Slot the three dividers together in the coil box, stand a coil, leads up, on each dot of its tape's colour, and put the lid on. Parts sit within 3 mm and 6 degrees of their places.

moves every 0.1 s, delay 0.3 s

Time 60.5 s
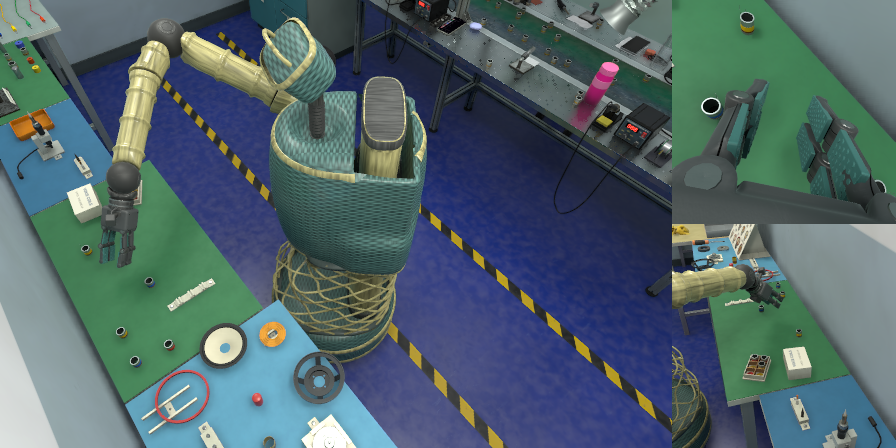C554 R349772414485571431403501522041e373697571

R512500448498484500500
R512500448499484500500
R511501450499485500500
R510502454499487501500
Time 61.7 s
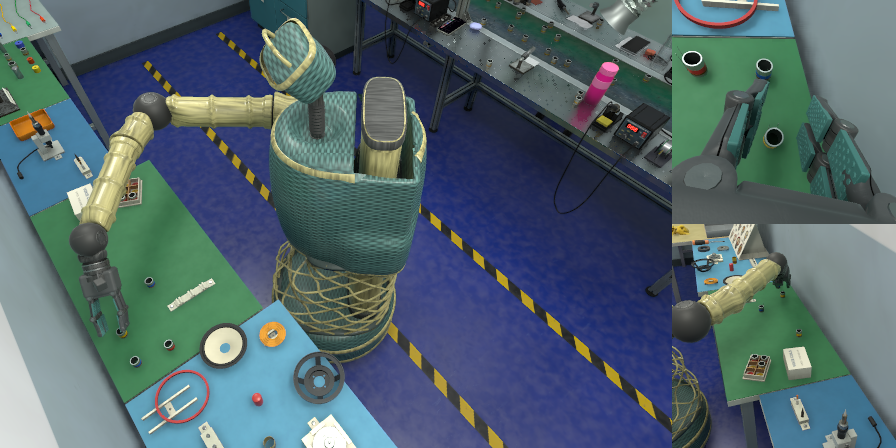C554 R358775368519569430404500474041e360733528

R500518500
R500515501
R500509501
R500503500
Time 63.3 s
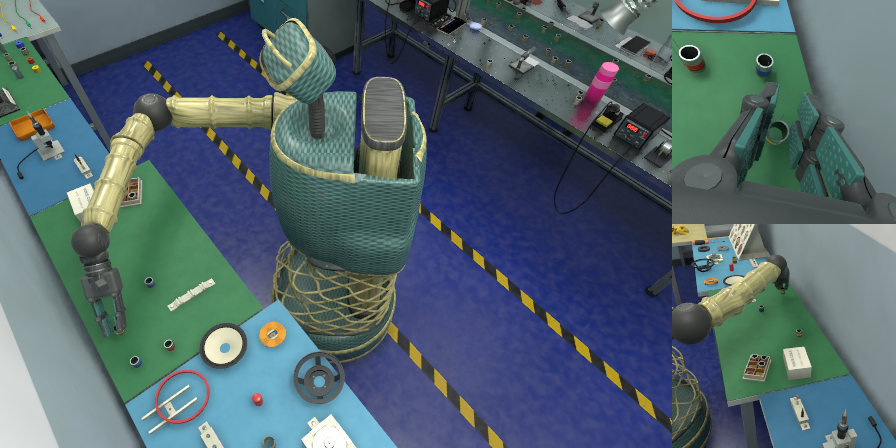C554 R358776368519569430403500474022e360735528

R485497553500509500500
R485499554500509499500
R486499553500509500500
R486500553501509500500
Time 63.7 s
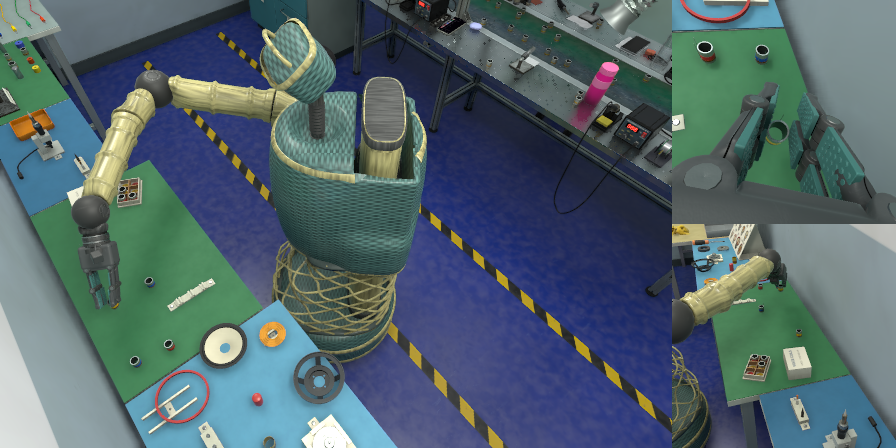C554 R353767385511569428401499485022e361724543

R486500553501510500500
R485500553501510500500
R485500553500509499500
R485500552500509499500e519488546
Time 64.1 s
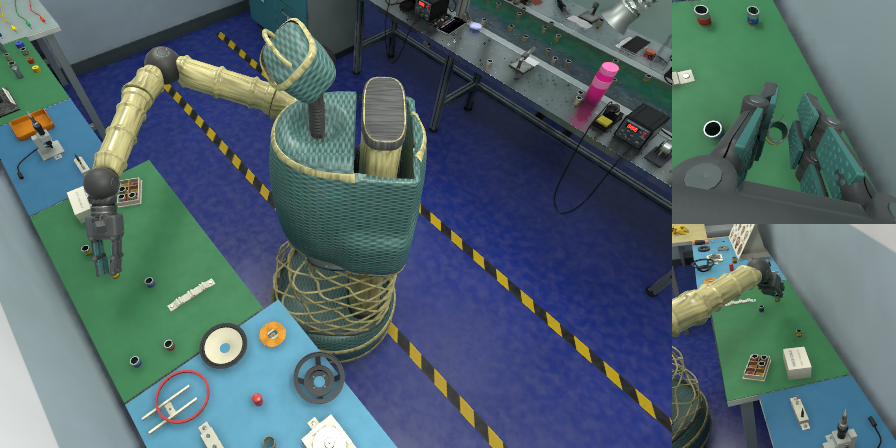C554 R348766408501569428400500499022e365718566

R486500552501510500500e521487545
R486499552501510500500e522491545
R485500553501509500500
R485500554500509500500
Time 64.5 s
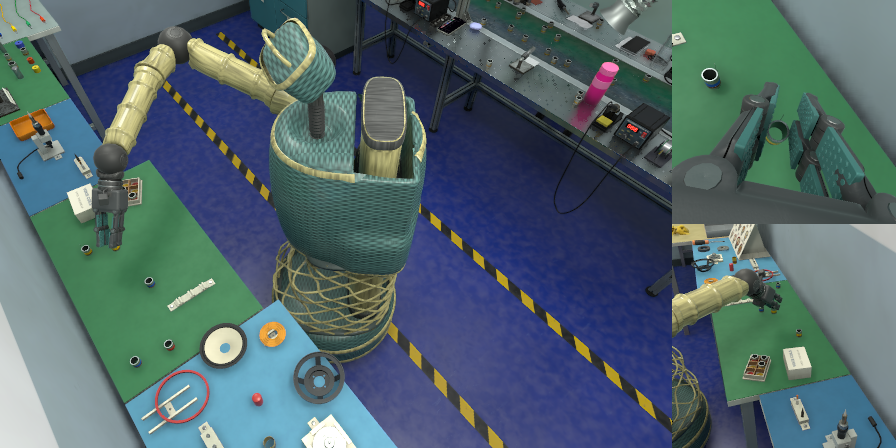C554 R341766431490569428401500513022e372713587

R486500553500510500500
R486499552501510500500
R485500552501509500500
R486499552500509500500
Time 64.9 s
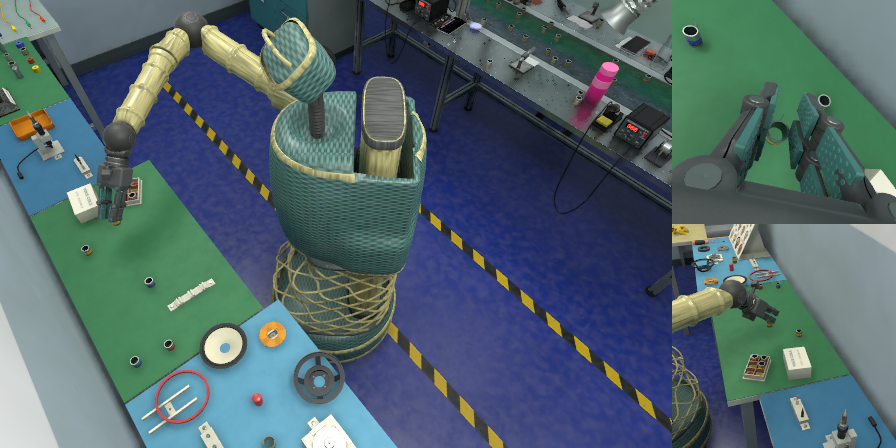C554 R335766454480569430404500527022e383711606

R486500553500510500500
R486500553501510500500
R486500550501509499500
R487500546500508500500
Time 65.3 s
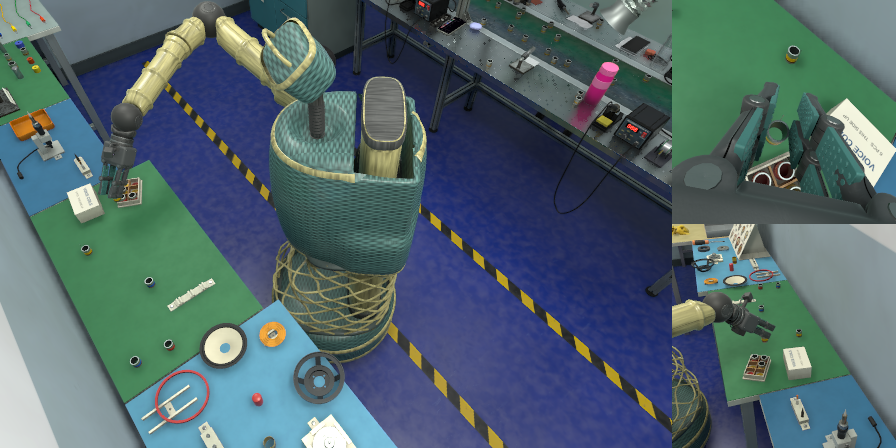C554 R329766477470569434409500541022e395711622

R491505533500506500500e517509519
R495511519501504500500
R497511507
R499506501
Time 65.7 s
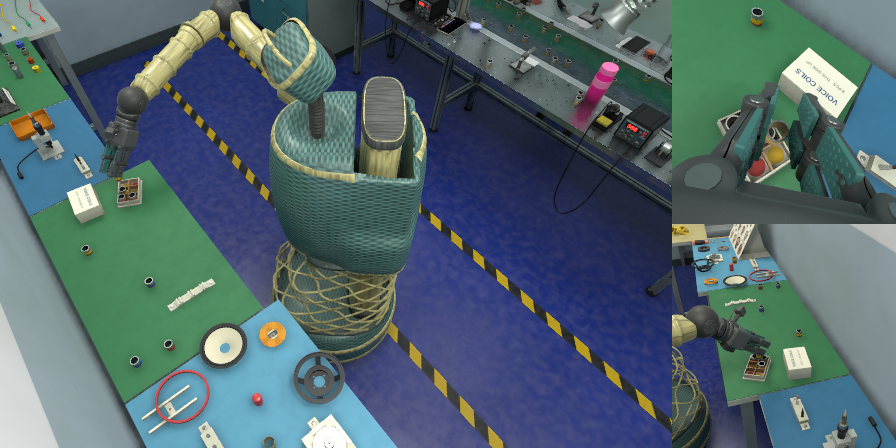C554 R324767499462569438415500553022e408714637

hold
hold
hold
hold
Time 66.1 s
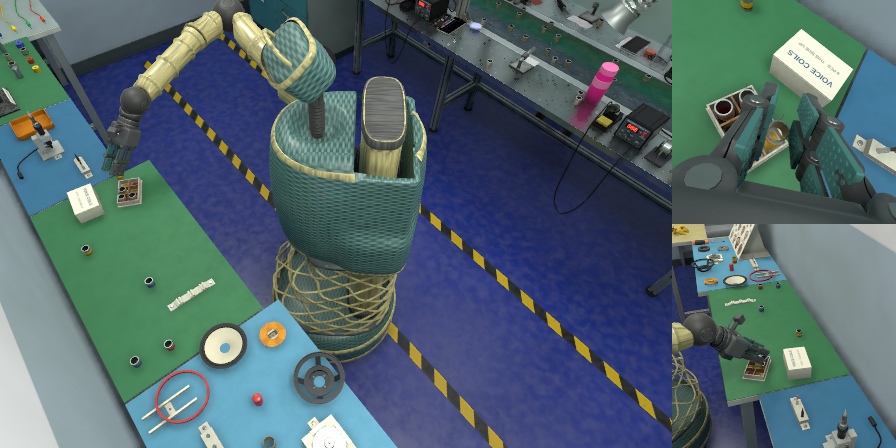C554 R323770501461569440416500554022e409715638

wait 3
R500510499
R500520498
R500524499
R500522500
R501515500
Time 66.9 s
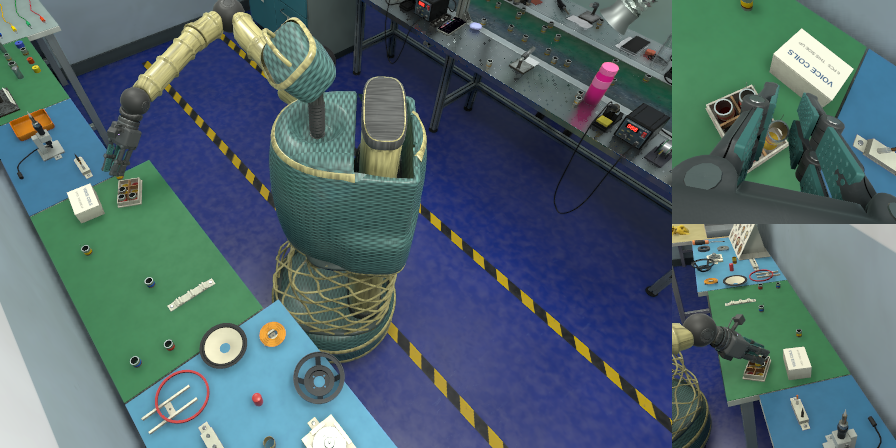C554 R323771501461569440416500554022e408716638

R500509499500500500510
R500504499500500500507
hold
hold
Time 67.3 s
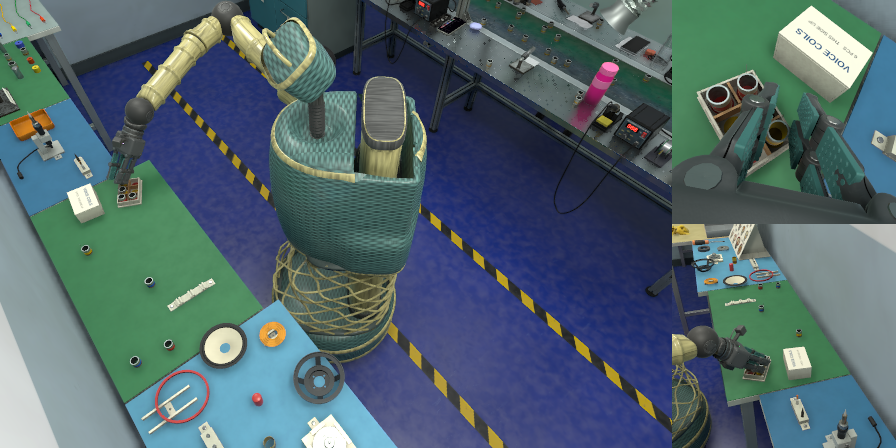C554 R323781501461569439416500554022e407719637

hold
hold
R500488500
R500477499
R499471491500497500500
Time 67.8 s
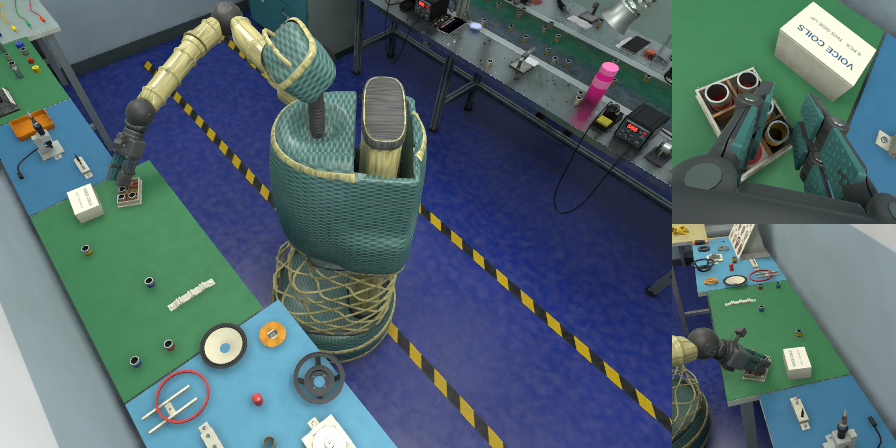C554 R323782501461569439416500554029e407719637

R497473481499492500512
R495484469497487500500e480511485
R494495460496483500500e472524481
R493502455495482501500
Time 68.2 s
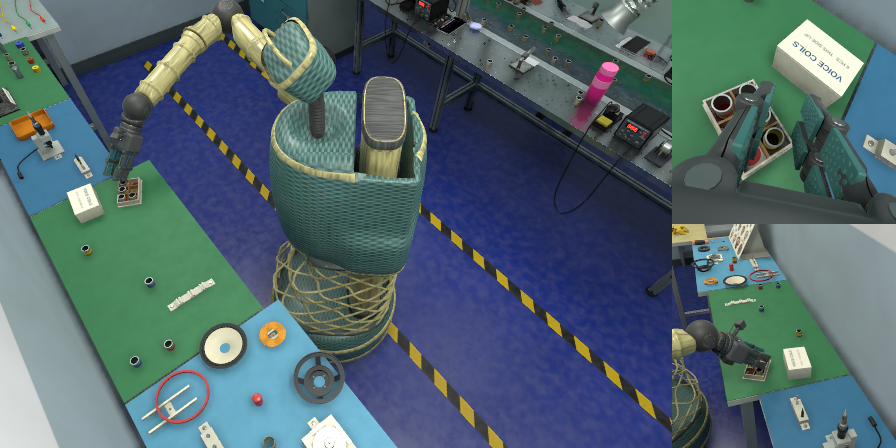C554 R323774499462569439415500553029e407716637

R493503453495481501500
R494502453495481500500
R493502454494481500500
R493502454494481501500
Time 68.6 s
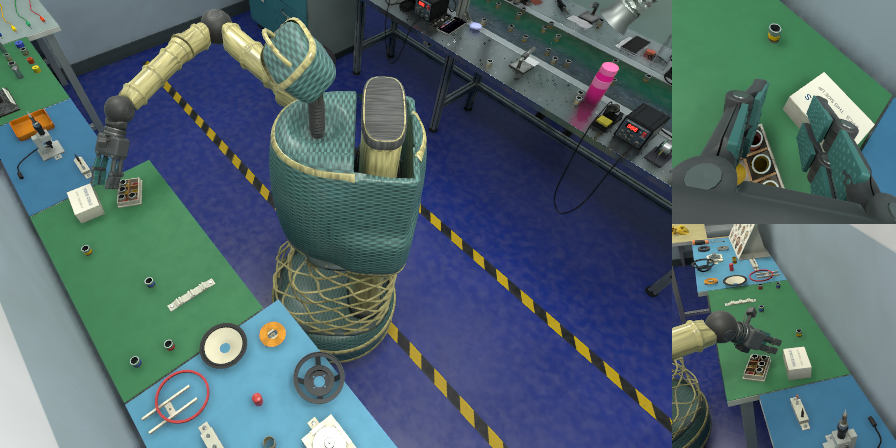C554 R320770484477566428405502532041e396724628

R494502454495481501500
R494502454495482500500
R494503454495482500500
R494503456495482501500
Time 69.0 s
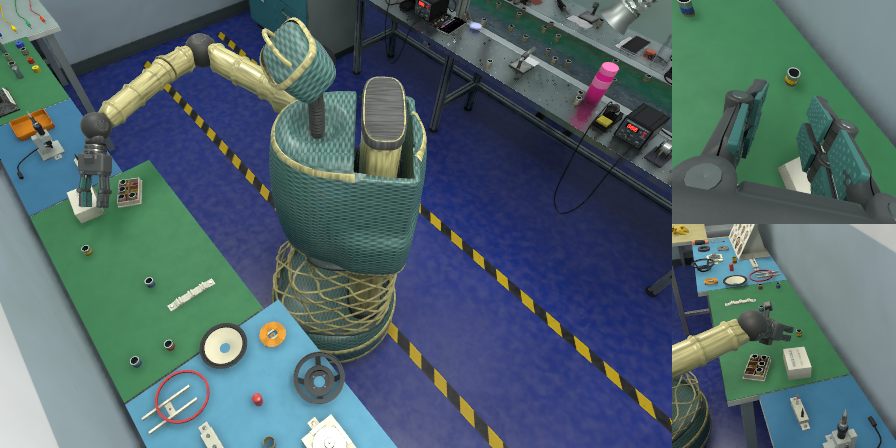C554 R317770464499560420400503504041e381738613

R494503459496483501500
R496507470497488501500
R498511482498493500500
R499508493
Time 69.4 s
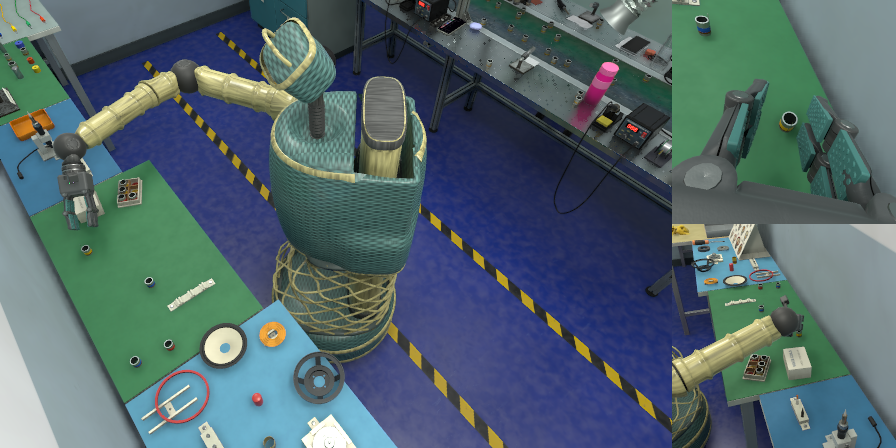C554 R314771445521554419403501476041e369750592

R500503498
hold
hold
hold
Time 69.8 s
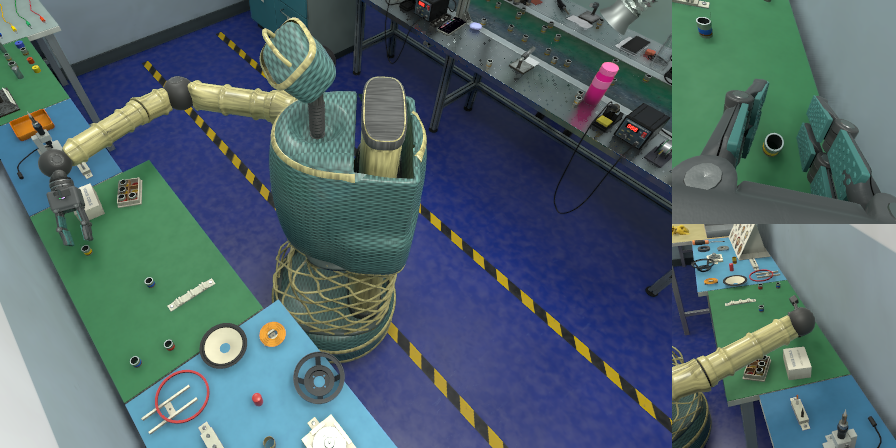C554 R312775436531552420407500464041e365756579

hold
R499507500
R499515500
R499519500
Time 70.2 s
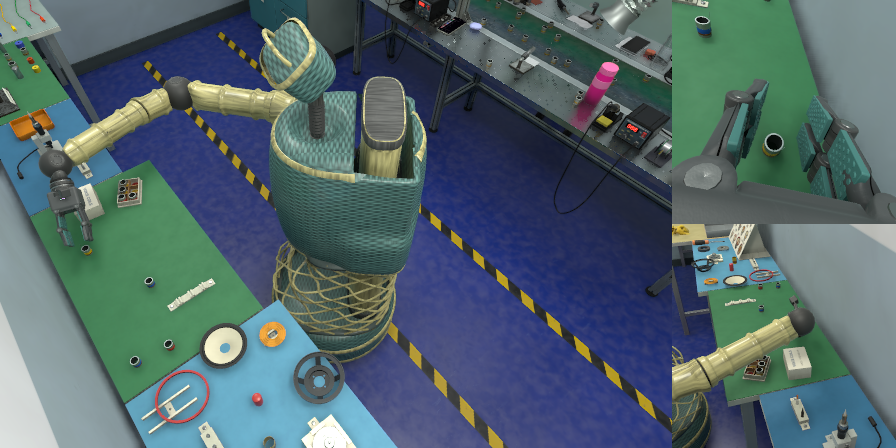C554 R313775436531552420407500464041e365756580

R499516500
R499510500
hold
hold
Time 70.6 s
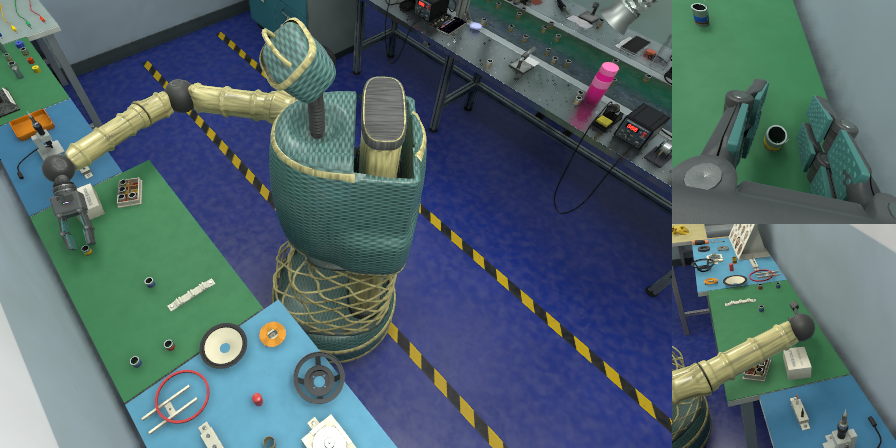C554 R312781436531552420407500464041e365759579

R501499500500500500477
hold
hold
hold
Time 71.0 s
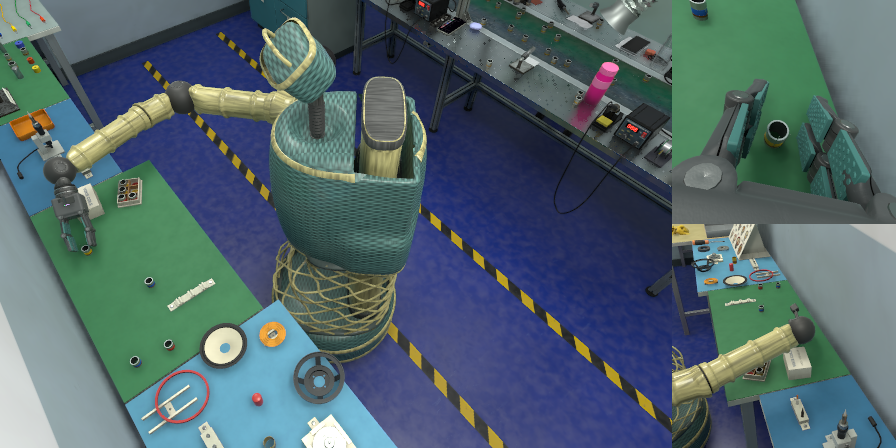C554 R312782436531552420407500464041e365760579

R500498500
R500488500
R500476501
R504466509500503501500
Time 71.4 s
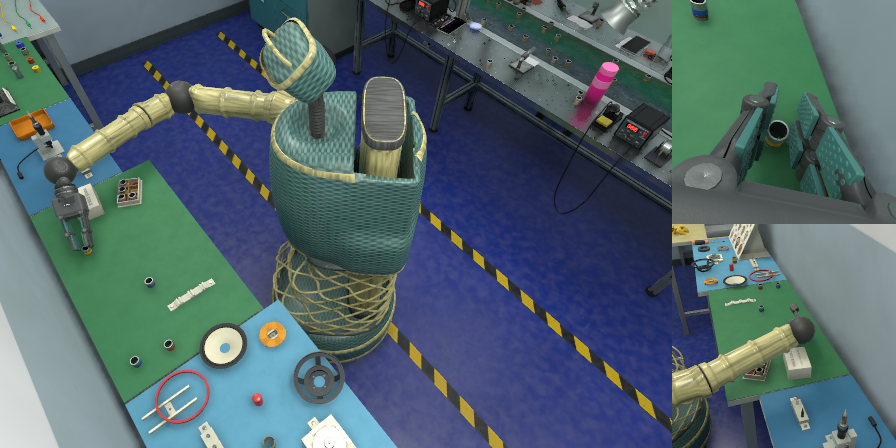C554 R312782436531552420407500464022e365760579

R507464519500507500500
R511473534500512500500
R515487545500515500500e526482562
R518495550499517500500
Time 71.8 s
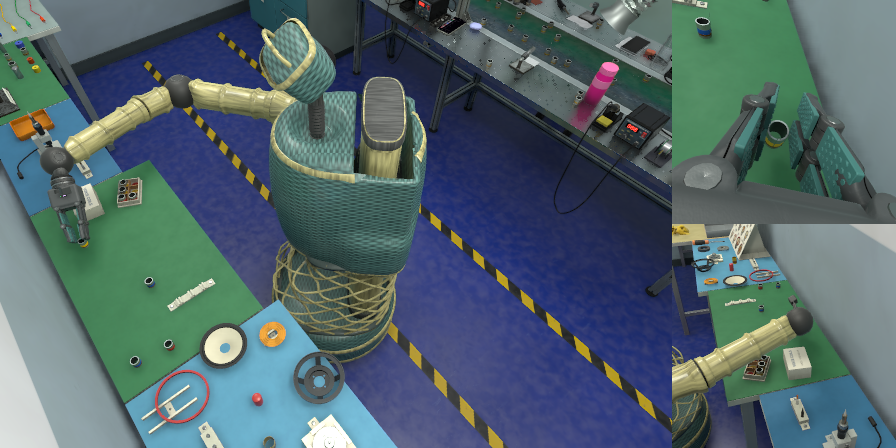C554 R313772438528552419406500467022e366756582

R518498551499517500500
R517499550500517500500
R517499550500517499500
R518499550500517499500
